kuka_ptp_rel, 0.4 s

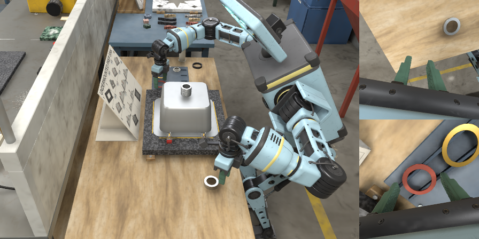R joints 122 48 -98 82 -90 82 64, 593 -339 30, 0 -1 -100, -50 -87 1, 82. L joints 149 92 -96 116 98 -108 -6, 371 486 190, 0 0 -100, -53 -85 0, 31. Torso joints 319. Base. Camera 580 1259 1076, -5 -77 -63, -100 4 3

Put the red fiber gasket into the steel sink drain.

R: PTP_REL {A1 -0.30, A2 -0.01, A3 0.01, A4 -0.12, A5 -0.15, A6 -0.24, A7 -0.08}
